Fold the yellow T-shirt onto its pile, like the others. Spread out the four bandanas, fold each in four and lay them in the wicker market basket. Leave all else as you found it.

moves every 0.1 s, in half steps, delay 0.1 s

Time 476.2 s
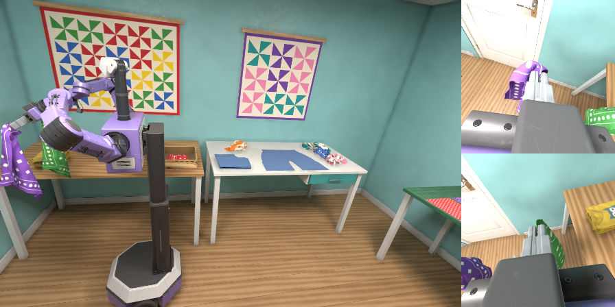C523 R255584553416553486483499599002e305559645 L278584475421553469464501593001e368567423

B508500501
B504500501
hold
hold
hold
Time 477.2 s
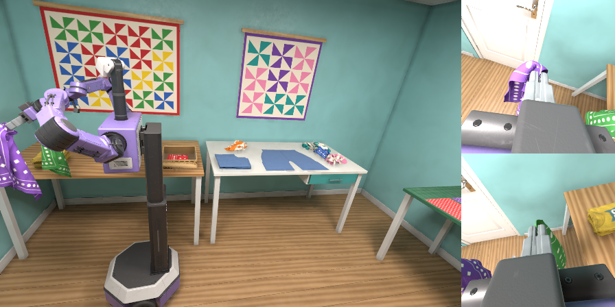C523 R253584553416553486483499599002e303559644 L276584474421553469464501593001e366567422

hold
hold
hold
hold
hold
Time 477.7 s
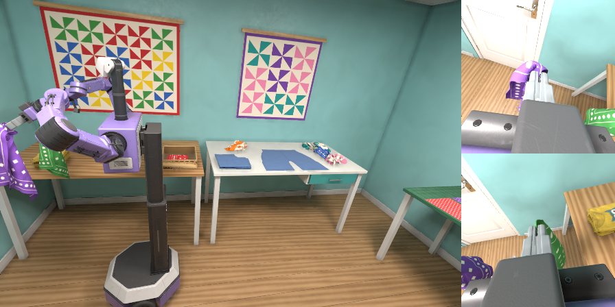C523 R253584553416553486483499599002e303559644 L276584474421553469464501593001e366567422

hold
hold
hold
hold
hold
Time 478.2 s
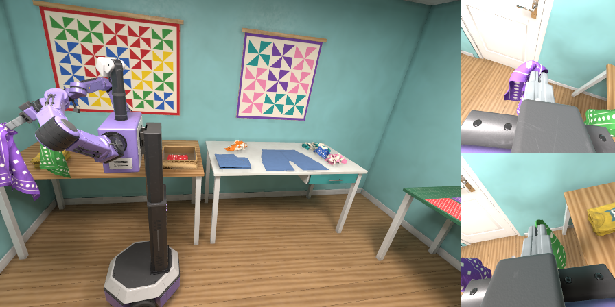C523 R253584553416553486483499599002e303559644 L276584474421553469464501593001e366567422

hold
hold
hold
hold
hold
